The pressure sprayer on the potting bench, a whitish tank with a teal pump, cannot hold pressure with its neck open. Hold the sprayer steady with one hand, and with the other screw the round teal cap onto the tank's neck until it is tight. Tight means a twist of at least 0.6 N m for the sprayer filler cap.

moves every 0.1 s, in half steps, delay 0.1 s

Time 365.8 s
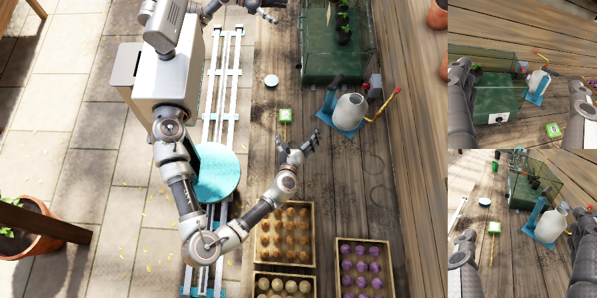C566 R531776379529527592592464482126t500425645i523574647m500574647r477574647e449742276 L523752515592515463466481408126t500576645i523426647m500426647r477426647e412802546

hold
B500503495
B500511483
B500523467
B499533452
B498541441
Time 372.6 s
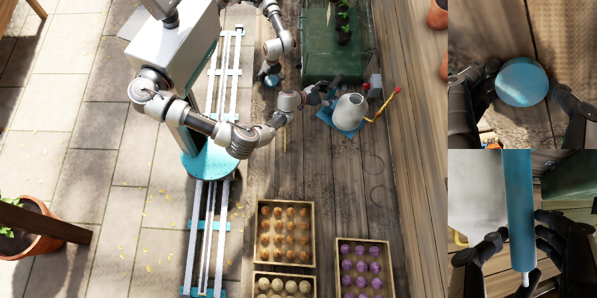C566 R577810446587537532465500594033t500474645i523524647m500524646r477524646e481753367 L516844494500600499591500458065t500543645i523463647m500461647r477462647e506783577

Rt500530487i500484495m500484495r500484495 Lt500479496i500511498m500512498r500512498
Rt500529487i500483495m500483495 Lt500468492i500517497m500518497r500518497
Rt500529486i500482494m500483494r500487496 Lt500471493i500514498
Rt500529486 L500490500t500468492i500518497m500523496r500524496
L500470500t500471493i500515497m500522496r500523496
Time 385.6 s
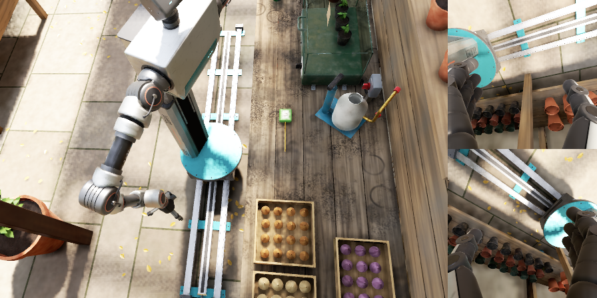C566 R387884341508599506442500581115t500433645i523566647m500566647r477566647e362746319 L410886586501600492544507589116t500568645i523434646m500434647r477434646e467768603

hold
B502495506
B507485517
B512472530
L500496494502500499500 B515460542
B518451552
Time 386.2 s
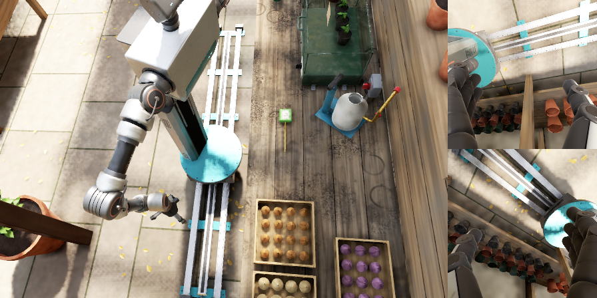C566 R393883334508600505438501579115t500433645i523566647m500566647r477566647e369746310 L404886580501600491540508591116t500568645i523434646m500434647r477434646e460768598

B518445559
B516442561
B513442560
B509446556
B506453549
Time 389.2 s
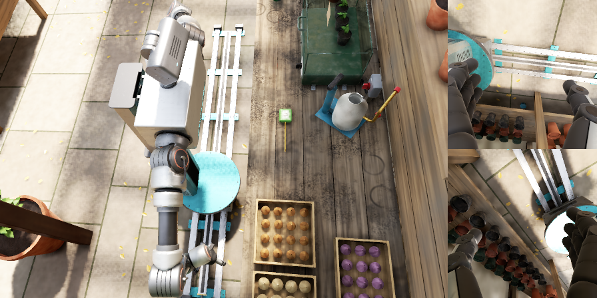C566 R434901285506599508415500553115t500433645i523566647m500566647r477566647e420763255 L361903520504600493506507600116t500568645i523434646m500434647r477434646e406785556

R500542500e498542501 L500540500e501542502
R500544500e500544500 L500542500e500542500
R500540500e500540500 L500540500e500540500
R500540500e500540500 L500540500e500540500
R500538500e500538500 L500540500e500540500
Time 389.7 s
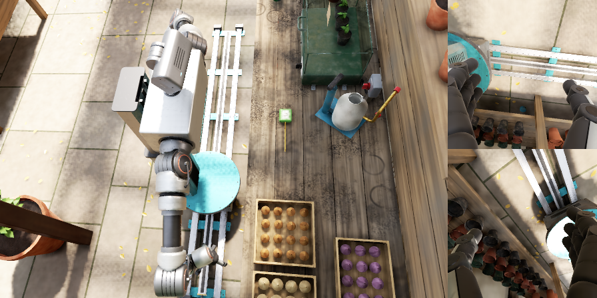C566 R434913285506599508415500553115t500433645i523566647m500566647r477566647e420775255 L361915520504600493506507600116t500568645i523434646m500434647r477434646e406797556

R500540500e500540500 L500542500e500540500
R500540500e500540500 L500540500e500540500
R500540500e500540500 L500538500e501538502
R500542500e500542500 L500540500e500540500
R500540500e500540500 L500542500e500542500
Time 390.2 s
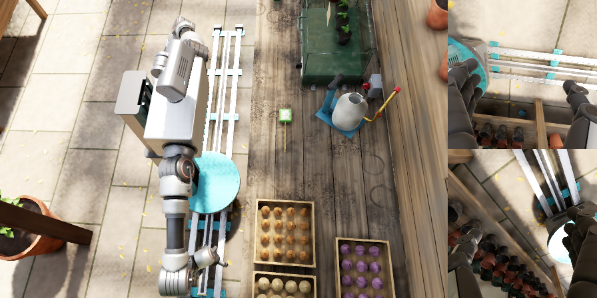C566 R434924285506599508415500553115t500433645i523566647m500566647r477566647e420786255 L361926520504600493506507600116t500568645i523434646m500434647r477434646e406808556

R500538500e500540500 L500540500e500540500
R500538500e500538500 L500538500e500538500
R500540500e500540500 L500538500e500538500
R500540500e500540500 L500540500e500540500
R500538500e500538500 L500538500e501540502
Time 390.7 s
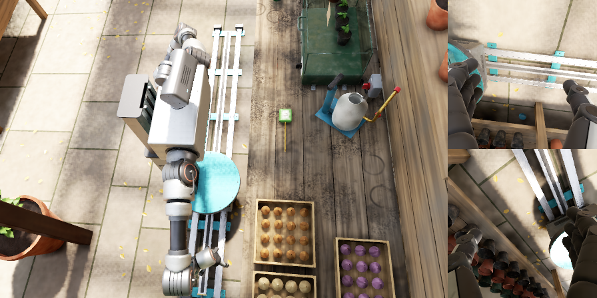C566 R434936285506599508415500553115t500433645i523566647m500566647r477566647e420800255 L361938520504600493506507600116t500568645i523434646m500434647r477434646e406821556

R500542500e500542500 L500542500e500542500
R500542500e500542500 L500542500e500542500
R500542500e500542500 L500542500e500542500
R500540500e498540501 L500540500e501540502
R500542500e500542500 L500540500e500542500
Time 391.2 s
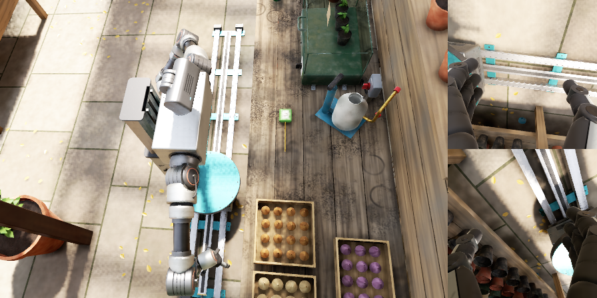C566 R434946285506599508415500553115t500433645i523566647m500566647r477566647e420809255 L361949520504600493506507600116t500568645i523434646m500434647r477434646e406831556

R500542500e500542500 L500542500e500542500
R500542500e500542500 L500544500e500542500
R498542501e500542500 L500542500e500542500
R500540500e500540500 L500540500e500540500
R500540500e500540500 L500540500e500540500
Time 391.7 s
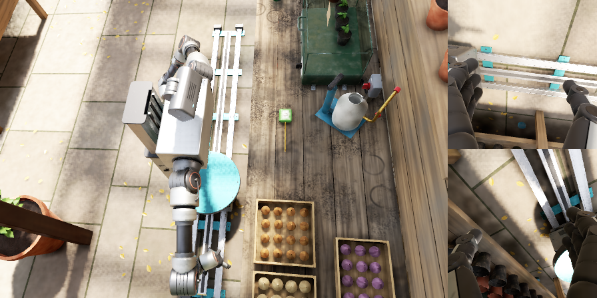C566 R434958285506599508415500553115t500433645i523566647m500566647r477566647e420821255 L361960520504600493506507600116t500568645i523434646m500434647r477434646e406842556

R500540500e500540500 L500540500e500540500
R500538500e500540500 L500538500e500540500
R500538500e500538500 L500538500e500538500
R500540500e500540500 L500540500e500540500
R500540500e500540500 L500540500e500540500
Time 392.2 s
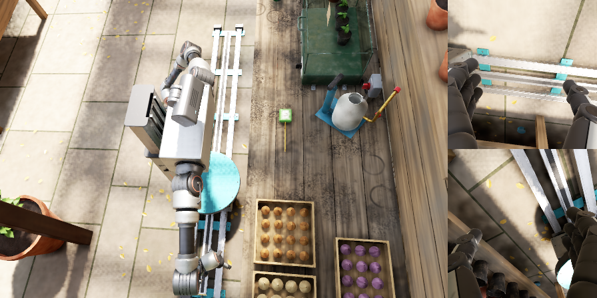C566 R434969285506599508415500553115t500433645i523566647m500566647r477566647e420831255 L361971520504600493506507600116t500568645i523434646m500434647r477434646e406853556

R500540500e500540500 L500540500e500540500
R500538500e500538500 L500538500e500540500
R500536500e497536499 L500536500e501538502
R500530500e495532497 L500530500e504534505
R500524500e497524499 L500524500e503528503
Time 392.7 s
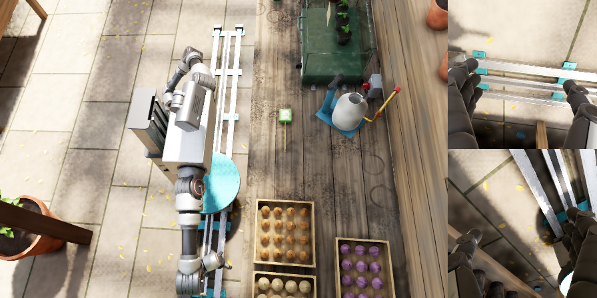C566 R434979285506599508415500553115t500433645i523566647m500566647r477566647e420842255 L361982520504600493506507600116t500568645i523434646m500434647r477434646e406864557

R500516500e500516500 L500516500e501518502
R500510500e500510500 L500510500
L500506500
hold
hold
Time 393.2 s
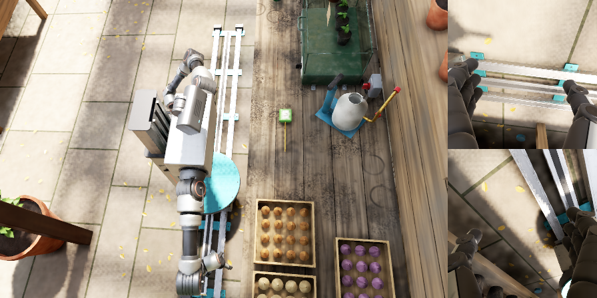C566 R434983285506599508415500553115t500433645i523566647m500566647r477566647e419846255 L361986520504600493506507600116t500568645i523434646m500434647r477434646e406868557

R501502502 L502502499500502500500
R502500506 L517506494501510496500
R504498511502502499500 L534510488501520491500
R506498517 L556514483503532484500
R505496521502502499500 L575518479506544479500
R506494525504502499500 L587518475509552478500
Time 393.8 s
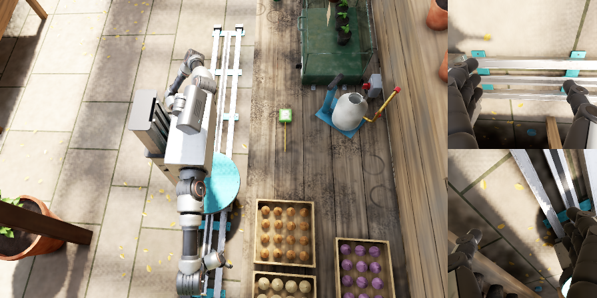C566 R435983288506599509416500554115t500433645i523566647m500566647r477566647e419846255 L368987518509599494521504598116t500568645i523434646m500434647r477434646e408869557

R508494529504502499500 L592516473511554477500
R509494533504504499500 L595514474515556476500
R510490537506504498500 L597510476517558475500
R509488539506504498500 L597506476520558477500
R510488541504504499500 L598502477524556477500
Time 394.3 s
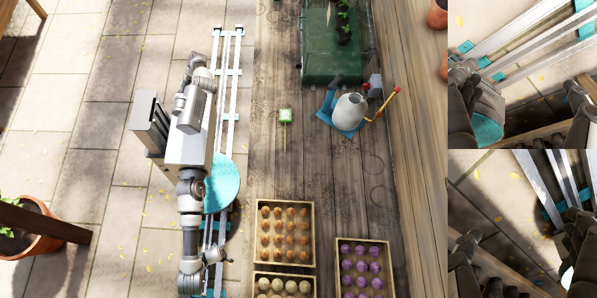C566 R437981296507599513417499556115t500433645i523566647m500566647r477566647e420847255 L394991511528596496566484573116t500568645i523434646m500434647r477434646e412873556

R510486543504504501500 L596500478526556478500e525518494
R508486544506504500500 L596496478528558478500
R508486542506504500500 L597492480533558478500
R507484540506504500500 L597488482537556479500
R507484540506504500500 L597484482540556480500
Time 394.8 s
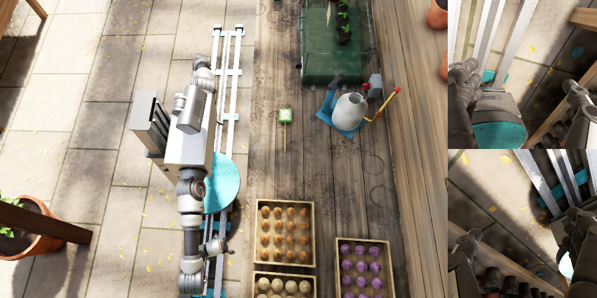C566 R439977308508598517419497559115t500433645i523566647m500566647r477566647e421848256 L421990505546589500587455521116t500568645i523434646m500434647r477434646e418876555

R506484538504504501500 L595480483543556483500
R505484534504504501500 L594478485545554485500
R504484530504504501500 L592474486547554484500
R503486528504502501500 L590470484551552487500
R503486528504502501500 L588468485553550488500e534512495
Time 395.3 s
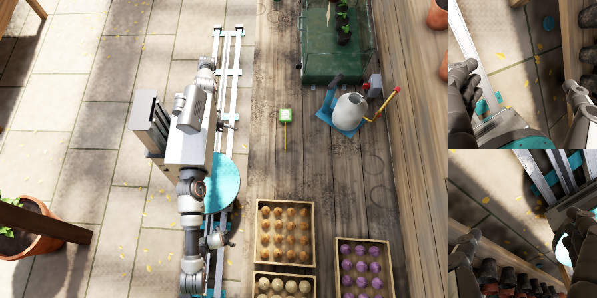C566 R441972318509597521422493562115t500433645i523566647m500566647r477566647e422849256 L448984501561579507573448456116t500568645i523434646m500434647r477434646e424879554

R502488525 L585466488554548490500
R501488523503502501500 L579464490554546492500
R502490518504502501500 L569466492551542495500
R501490516 L561468492547536497500
R501492515 L551472493539528497500
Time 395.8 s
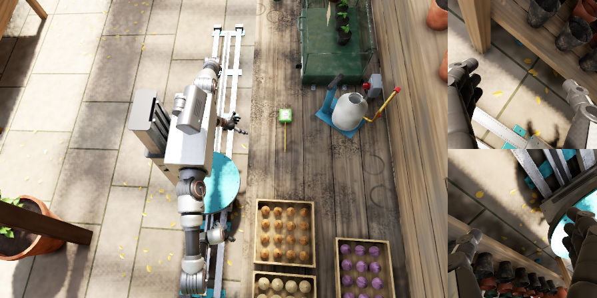C566 R441969324508597524423491563115t500433645i523566647m500566647r477566647e423850256 L470975498571569515540478411116t500568645i523434646m500434647r477434646e433881553

R502492512503502501500 L539476497533522497500
R501494510 L529482499525518498500
R501496508 L520488497516512499500
L510494499508506499500
hold
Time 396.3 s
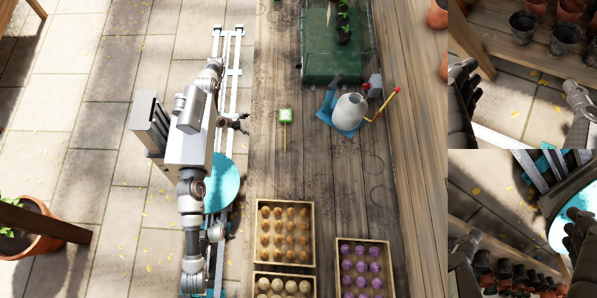C566 R442967328508596526424489564115t500433645i523566647m500566647r477566647e423850256 L481969497575563519520505402116t500568645i523434646m500434647r477434646e437882553

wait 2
Lt500501500i500494499m500498500r500494499
Lt500504500i500483495m500496500r500486496
Lt500507500i500471488m500494500r500473489
Lt500507500i500472486m500494500r500474488
Li500480488r500481489
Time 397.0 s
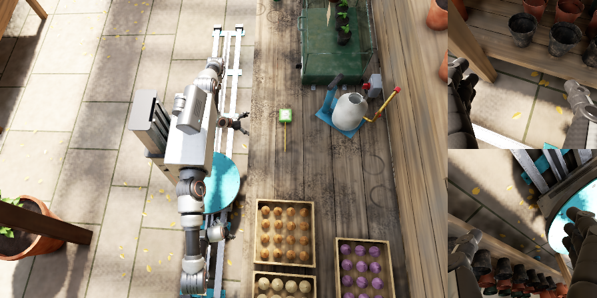C566 R442967328508596526424489564115t500433645i523566647m500566647r477566647e423850256 L481968497575563519520506402124t500571645i523418642m500430647r477420643e437882553

Li500490492r500491493
Lr500493494
Lr500495496
Lr500497498
R500504500 L500504500i500498498
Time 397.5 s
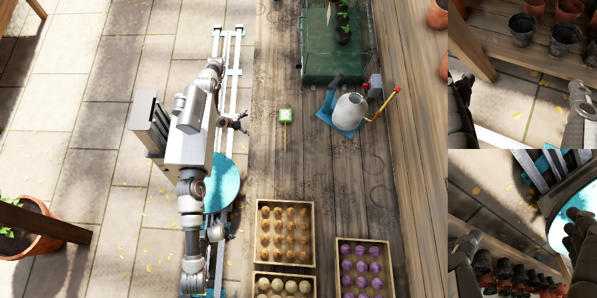C566 R442967328508596526424489564115t500433645i523566647m500566647r477566647e423850256 L481968497575563519520506402126t500576645i523401632m500426647r477398630e437882553

R500514500e494514500 L500514500e502514499
R500524500e494526500 L500524500i500498498e503526501
R500532500e497532499 L500532500i500495496e503534501
R500538500e500538500 L500540500e500540500
R500548500e503546501 L500548500e499546498
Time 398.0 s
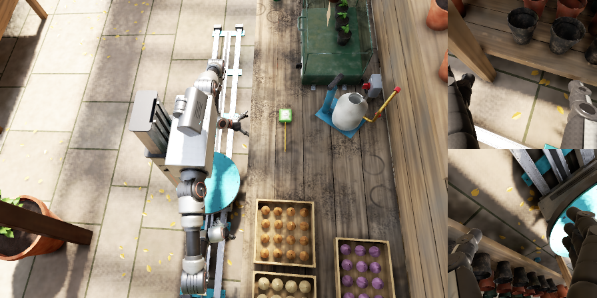C566 R442972328508596526424489564115t500433645i523566647m500566647r477566647e422855256 L481974497575563519520506402126t500576645i523403634m500426647r477398629e437887553

R500552500e503550501 L500552500e499548496
R500548500e503548501 L500548500i500498498e499546498
R500546500e500546500 L500546500e499544498
R500540500e498542501 L500540500e500540500
R500538500e500540500 L500538500i500498498e500540500
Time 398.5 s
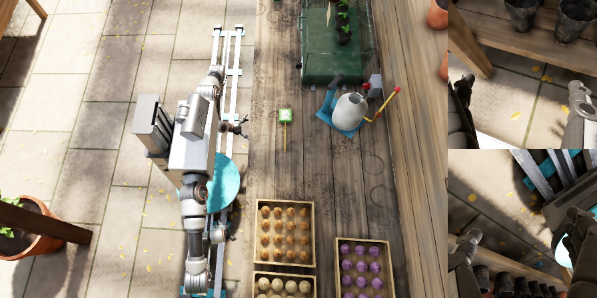C566 R442986328508596526424489564115t500433645i523566647m500566647r477566647e423868256 L481987497575563519520506402126t500576645i523399631m500426647r477398629e437900552

R500542500e500542500 L500540500e500542500
R500544500e500544500 L500544500e502544499
R500544500e500542500 L500544500i500497497e502544499
R500540500e500540500 L500540500e500542500
R500540500e500540500 L498540501e498540501
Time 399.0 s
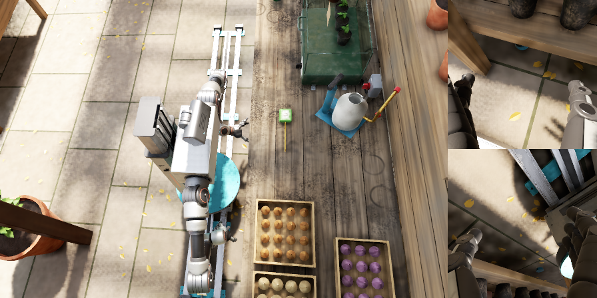C566 R442997328508596526424489564115t500433645i523566647m500566647r477566647e423880256 L481999497575563519520506402126t500576645i523399631m500426647r477398629e437911552

R500538500e500540500 L498540501e500540500
R500540500e500540500 L500540500e500540500
R500540500e500540500 L502540499e500540500
R500540500e500540500 L500540500e500540500
R500540500e500540500 L500540500e500540500
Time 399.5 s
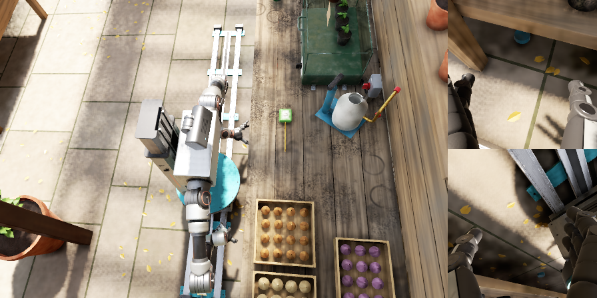C566 R442999328508596526424489564115t500433645i523566647m500566647r477566647e423891256 L481999497575563519520506402126t500576645i523399631m500426647r477398629e437922552

R500540500e500540500 L500540500e500540500
R500540500e500540500 L500540500e500540500
R500538500e500538500 L500538500e500540500
R500538500e500540500 L500538500e500540500
R500538500e497540499 L500538500e501540502
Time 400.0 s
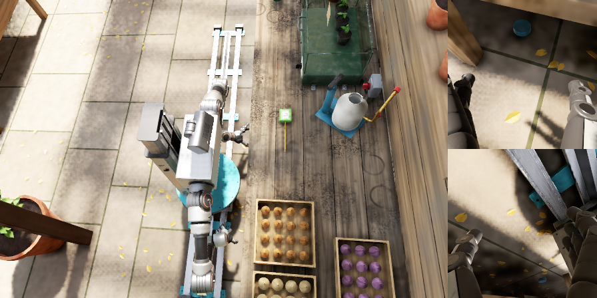C566 R442999328508596526424489564115t500433645i523566647m500566647r477566647e423902256 L481999497575563519520506402126t500576645i523399631m500426647r477398629e437933552

R500534500e495536497 L500534500e501538504
R500524500e495528497 L500524500e501530504
R500516500 L500514500e499518503
hold
L500504500
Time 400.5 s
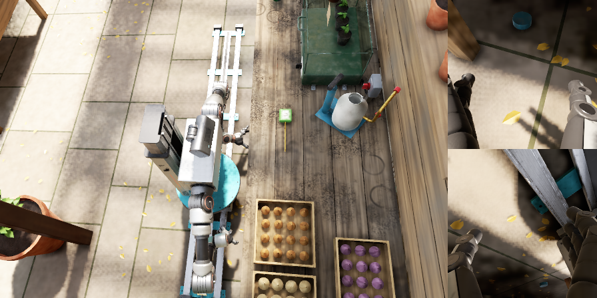C566 R442999328508596526424489564115t500433645i523566647m500566647r477566647e422910256 L481999497575563519520506402126t500576645i523399631m500426647r477398629e437942553

hold
hold
L503502501t500499500i500498498
L514514504501500497500t500494500m500506500
L528528507503500495500t500488500m500512500
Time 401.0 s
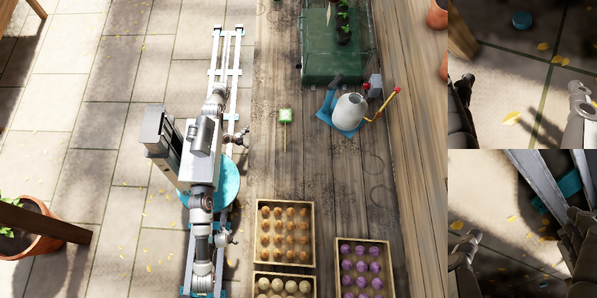C566 R442999328508596526424489564115t500433645i523566647m500566647r477566647e422911256 L482999497576562519520506402126t500574645i523400631m500428647r477398629e438943552

L541542509503500495500t500489500
L551550512502500493500t500490499m500509499
L558552514503500491500t500499501i500498498m500504501
L560550516503502491500t500488502i500500499m500522502r500504503
L565546516503502491500t500501500i500497497m500502500r500500499
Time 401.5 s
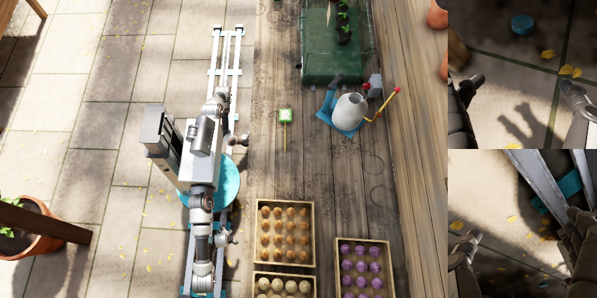C566 R442999328508596526424489564115t500433645i523566647m500566647r477566647e422911256 L495999501580556520520507402105t500563646i523401632m500441648r477398629e441949548

L565542516506500492500t500499499r500499499
L567538517505500490500t500501499i500495496m500498499
L567534517503500491500t500487501i500498498m500520499r500501502
L572528518502500493500t500499499i500496496m500497499r500499500
L572524518i500498498
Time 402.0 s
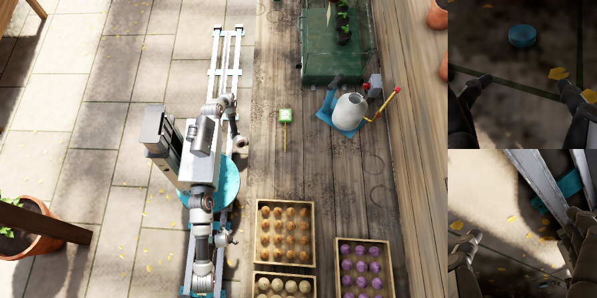C566 R442999328508596526424489564115t500433645i523566647m500566647r477566647e422911256 L514999505585547522520509402083t500556646i523400631m500455648r477398630e447956539

L573518517502500499500
L574512519
L566508516e535500484
L556506515
L542504511
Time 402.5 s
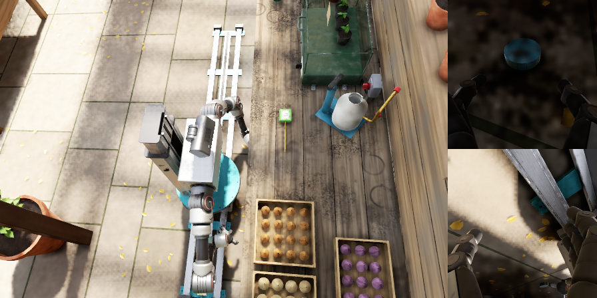C566 R442999328508596526424489564115t500433645i523566647m500566647r477566647e422911256 L533999510586546522520510402099t500559645i523397629m500443647r477399630e455959533

L530502507
L516500503
hold
hold
L512504504t500496500m500503500
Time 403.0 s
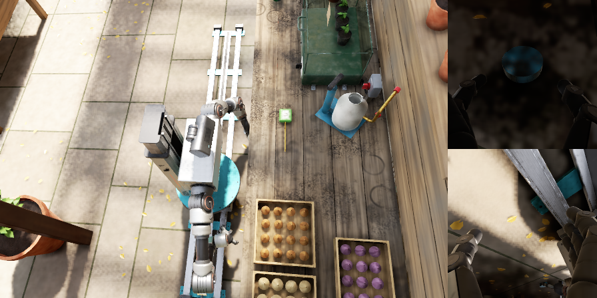C566 R442999328508596526424489564115t500433645i523566647m500566647r477566647e422911256 L539999511586546522520510402099t500559645i523397629m500443647r477399630e459959531

L523510507498500501500t500494500m500505500
L530512507m500505500
L532510508m500504500
L533508510
L532508508t500498500
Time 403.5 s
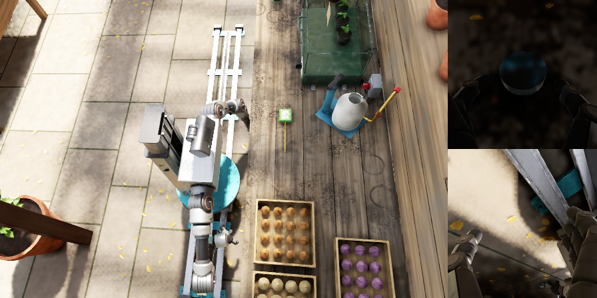C566 R442999328508596526424489564115t500433645i523566647m500566647r477566647e422911256 L546999514586546522520509402089t500554645i523397629m500448647r477399630e462960528

L527508506t500495500i500502502m500512500r500500499
L521504506t500501500i500499500m500501500r500499499
L512502504t500499500r500497497
L504502501501500502500m500495500r500497498
Lr500496496
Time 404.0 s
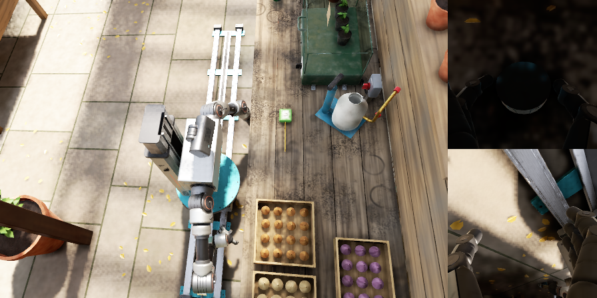C566 R442999328508596526424489564115t500433645i523566647m500566647r477566647e422911256 L551999515586547521520508402085t500553645i523398629m500451647r477400631e465961525

Lr500498498
L498502501500500500500t500496500m500503500
Lt500491500m500509500
Lt500488500i500499499m500512500
L500502500t500489500m500511500
